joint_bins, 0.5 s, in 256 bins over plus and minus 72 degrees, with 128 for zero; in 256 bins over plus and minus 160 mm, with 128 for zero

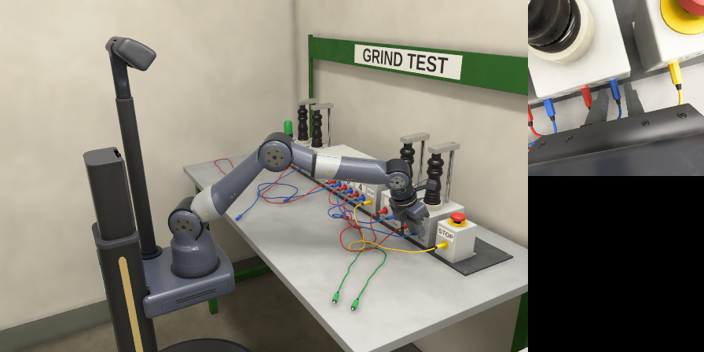R joints 36 57 39 16 65 -40, 656 -360 910, 42 1 -91, 0 -100 -1, 28. Torso joints 395. Base. Camera -242 -1256 1581, 38 85 -37, 90 -43 -5

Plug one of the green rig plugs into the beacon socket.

131 109 150 117 118 156 65 128 128 128 128
